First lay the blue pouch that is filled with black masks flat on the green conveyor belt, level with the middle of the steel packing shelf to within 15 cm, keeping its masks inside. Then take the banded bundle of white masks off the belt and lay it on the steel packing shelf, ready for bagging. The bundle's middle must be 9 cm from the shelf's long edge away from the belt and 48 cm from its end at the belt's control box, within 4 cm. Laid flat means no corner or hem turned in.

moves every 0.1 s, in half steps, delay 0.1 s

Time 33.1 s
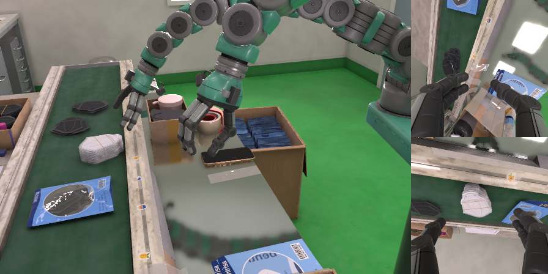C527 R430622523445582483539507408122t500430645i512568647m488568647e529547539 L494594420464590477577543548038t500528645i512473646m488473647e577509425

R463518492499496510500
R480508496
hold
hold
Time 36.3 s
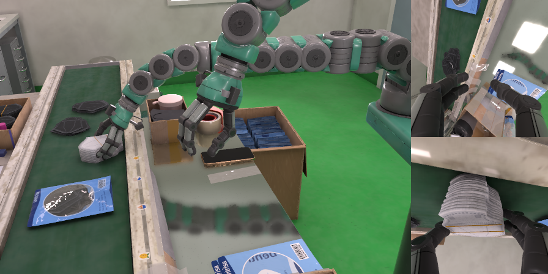C527 R412645521440576475542505410083t500447646i512545647m488549647e517583540 L494594420464590477577543548038t500528645i512473646m488473647e577509425

hold
hold
hold
Rt500534493i500471493m500472494
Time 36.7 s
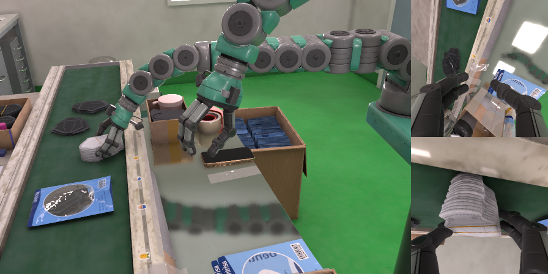C527 R412645521439576475542505410071t500453645i512538646m488542647e517583540 L494594420464590477577543548038t500528645i512473646m488473647e577509425

Rt500534493i500471493m500472494
hold
hold
Rt500529494i500476494m500477495
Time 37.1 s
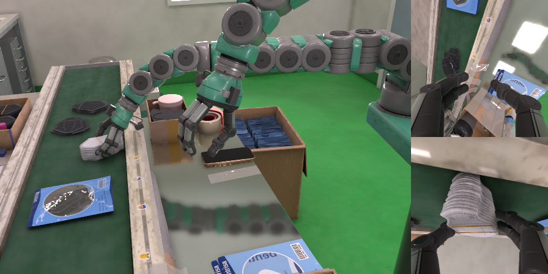C527 R412645521439576476542505410060t500458645i512533646m488537646e517583540 L494594420464590477577543548038t500528645i512473646m488473647e577509425

Rt500523495i500480495m500482496
R500496500t500516498i500489498m500487498
R502482498t500510499i500494499m500493499
R506464499t500505500i500497500m500496500
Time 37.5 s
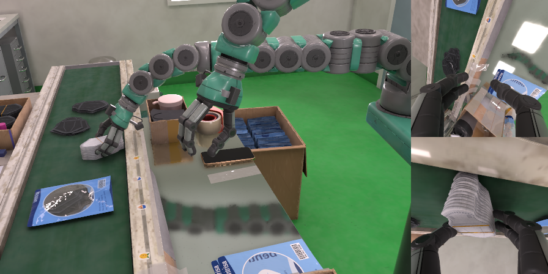C527 R412645521439576476542505410053t500462645i512530646m488534646e517583540 L494594420464590477577543548038t500528645i512473646m488473647e577509425

R517444496t500502500i500499500m500498500
R523428495t500501500i500501500m500499500
R533424490t500501500i500498499m500500499
R542438489t500502500i500495499m500498500
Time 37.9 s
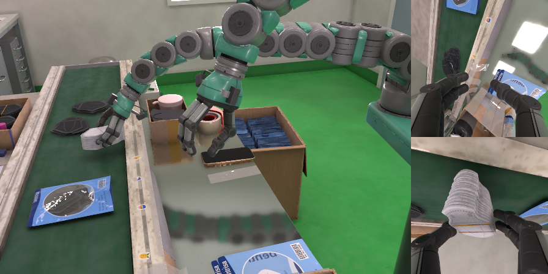C527 R415635520439575476542505410057t500460645i512532646m488535646e520570540 L494594420464590477577543548038t500528645i512473646m488473647e577509425

R537454490t500506499i500492498m500494499
R525466493t500512499i500489498m500490499
R513486495t500514498i500488497m500489498
Rt500515498
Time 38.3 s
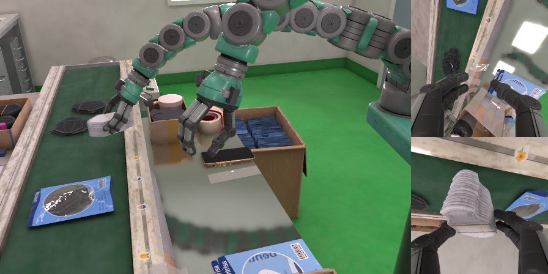C527 R423624518439575476542505410059t500458645i512532646m488536646e526554539 L494594420464590477577543548038t500528645i512473646m488473647e577509425

Rt500518497i500485497m500486498
hold
R504500500m500487498
R519500496500498498500t500516498i500487498m500489498
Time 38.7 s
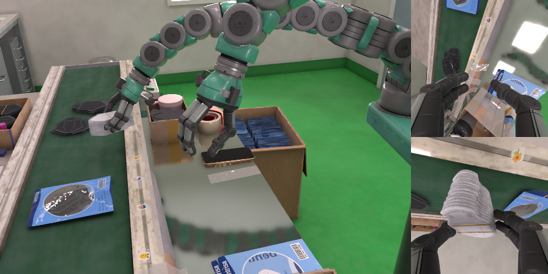C527 R423624518439576476542505410057t500459645i512531646m488535646e526553539 L494594420464590477577543548038t500528645i512473646m488473647e577509425

R537500490t500514498i500489498m500490498
R560500483500496500500t500512499i500492499m500492499
R579502477500494500500t500510499i500494499m500493499
R594500475500494500500t500508499i500495499m500494499
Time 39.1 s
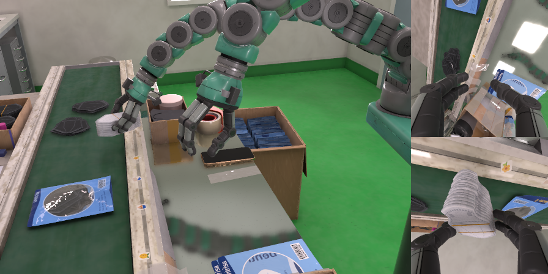C527 R431624516440576475544505410055t500460645i512530646m488534646e531547539 L494594420464590477577543548038t500528645i512473646m488473647e577509425

R602504474500494498500t500507499i500494499m500494499
R604504472500494498500i500493499m500495500
R602502472500494498500
R602504472500494498500t500509499i500492498m500493499
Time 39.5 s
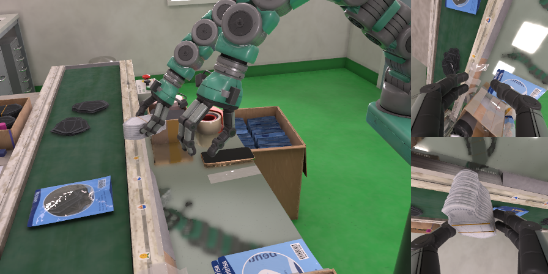C527 R452624510440575472548505412057t500459645i512531646m488535646e544535539 L494594420464590477577543548038t500528645i512473646m488473647e577509425

R602502474500494498500t500510499i500491498
R602502474502492498500i500490498m500491498
R602504474500492498500t500511499
R600504474500494498500
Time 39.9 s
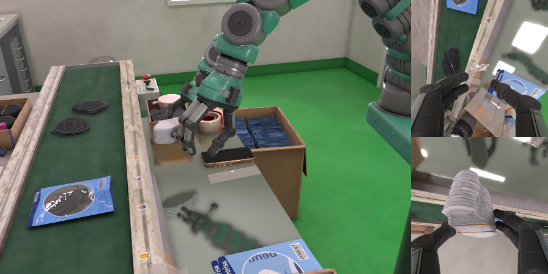C527 R474625504442575469552505414057t500459645i512531646m488535647e556528542 L494594420464590477577543548038t500528645i512473646m488473647e577509425

R602506472500494498500
R598506473500494498500
R596514475500494498500
R583538480500494498500
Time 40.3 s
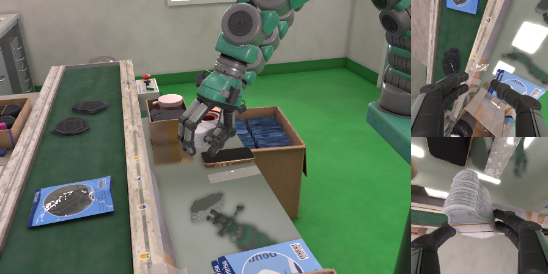C527 R496626498443575467555505417057t500459645i512531646m488535646e567524544 L494594420464590477577543548038t500528645i512473646m488473647e577509425

R567554482
R548570486
R529576491
R521576494
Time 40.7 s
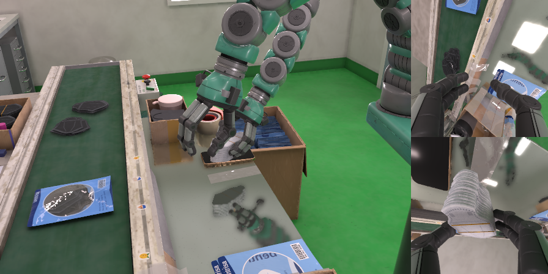C527 R510636494444576466557505418057t500459645i512531646m488535646e569531547 L494594420464590477577543548038t500528645i512473646m488473647e577509425

R514566498e476554499
R508548499e482540496
R502530500
R502516500
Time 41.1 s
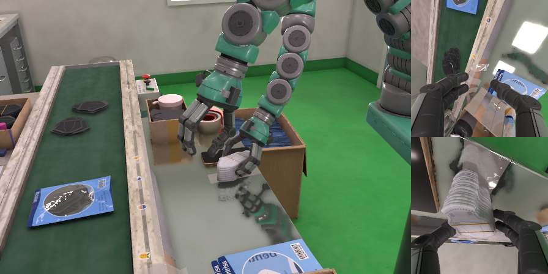C527 R514650494445576465558505418057t500459645i512531646m488535646e564543548 L494594420464590477577543548038t500528645i512473646m488473647e577509425

hold
hold
hold
Rt500505500i500496500m500496500
Rt500501500i500499500m500499500
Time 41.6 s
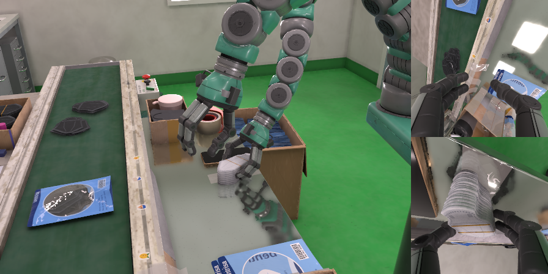C527 R514652494445576466557505418057t500459645i512531646m488535646e564545548 L494594420464590477577543548038t500528645i512473646m488473647e577509425

Rt500499500i500501500m500501500
Rt500499500i500501500m500502500
Rt500498500i500502500m500502500
Rt500498500i500502500m500503500
Rt500492500i500513500m500510500
Rt500485500i500522499m500515500
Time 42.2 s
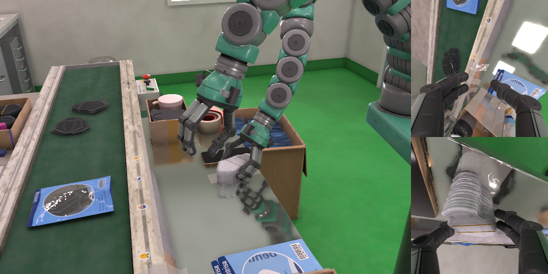C527 R514652494445576466557505418064t500455645i512534647m488538647e564545548 L494594420464590477577543548038t500528645i512473646m488473647e577509425

Rt500482500i500523500m500518500
Rt500483500i500520500m500518500
Rt500483500i500517500m500518500
Rt500490500
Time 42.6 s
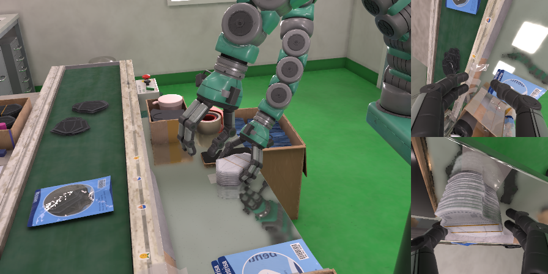C527 R514652494445576466557505418102t500437646i512557647m488556647e564545548 L494594420464590477577543548038t500528645i512473646m488473647e577509425

Rt500497499
Rt500502500
Rm500501500
hold
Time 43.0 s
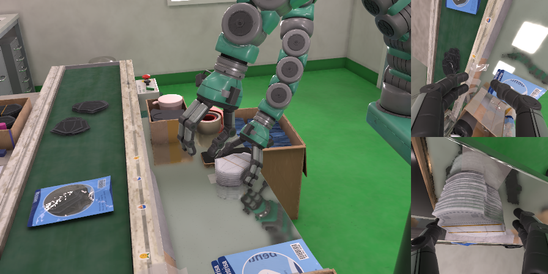C527 R514652494445576466557505418122t500430645i512568647m488569647e564545548 L494594420464590477577543548038t500528645i512473646m488473647e577509425

R500490502
R504472502
R507448505
R511426507
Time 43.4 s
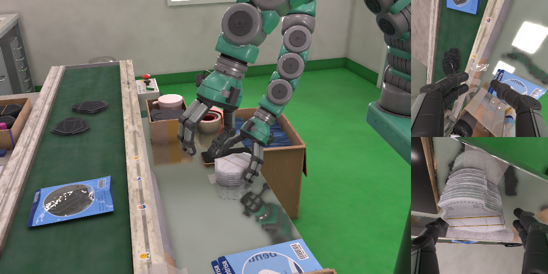C527 R515648494445576466557505418122t500430646i512568647m488569647e565542548 L494594420464590477577543548038t500528645i512473646m488473647e577509425

R513412510
R517414510
R515424508
R509444505
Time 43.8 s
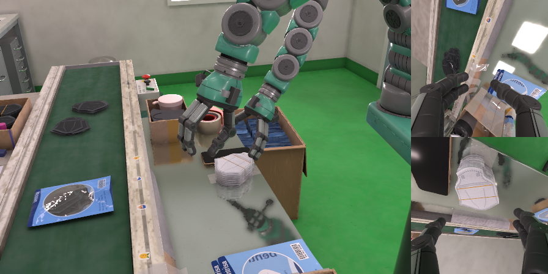C527 R518630496444576466557505418122t500430646i512568647m488569647e575526546 L494594420464590477577543548038t500528645i512473646m488473647e577509425

R506466503
R502486502
hold
hold
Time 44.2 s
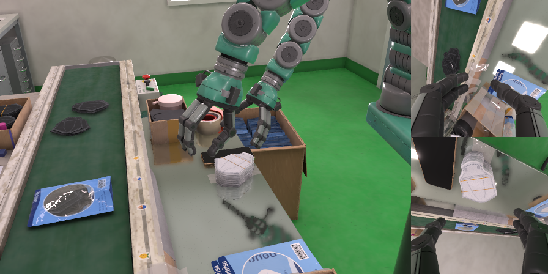C527 R519624497445576466557505418122t500430646i512568647m488569647e581518546 L494594420464590477577543548038t500528645i512473646m488473647e577509425

hold
hold
hold
hold
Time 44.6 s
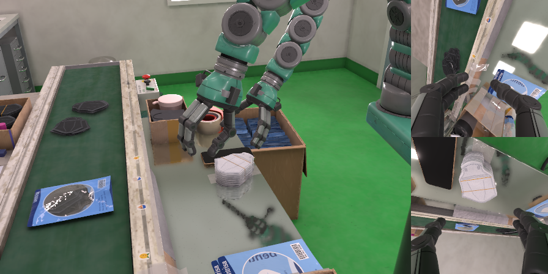C527 R519624497445576465557505418122t500430646i512568647m488569647e581518546 L494594420464590477577543548038t500528645i512473646m488473647e577509425

hold
hold
hold
hold
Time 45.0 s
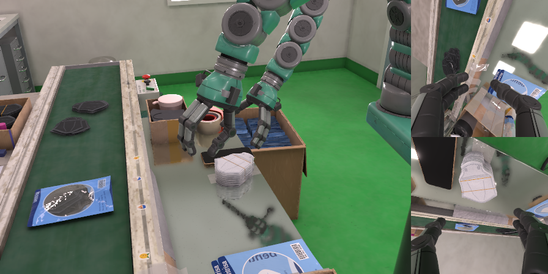C527 R519624497445576465557505418122t500430646i512568647m488569647e581518546 L494594420464590477577543548038t500528645i512473646m488473647e577509425

done
